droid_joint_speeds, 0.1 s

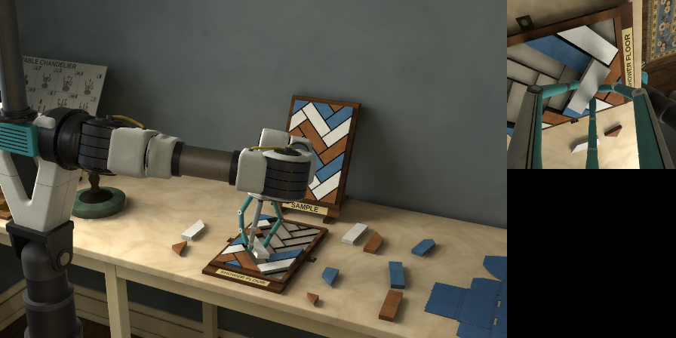R joints 72 77 -84 100 -87 83 66, 408 -368 53, -14 12 -98, -72 67 18, 34, tips 0 -31 200, 15 12 198, -15 12 198. Torso joints 391. Base. Camera -964 -1072 916, 82 42 -38, 46 -89 0

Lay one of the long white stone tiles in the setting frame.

[-0.04, -0.07, -0.05, 0.02, -0.14, 0.00, 0.03, 0.89, 0.000, 0.000, 0.000, 0.000, 0.000, 0.000, 0.000, 0.000, 0.000, 0.000, 0.000, 0.000, 0.00]
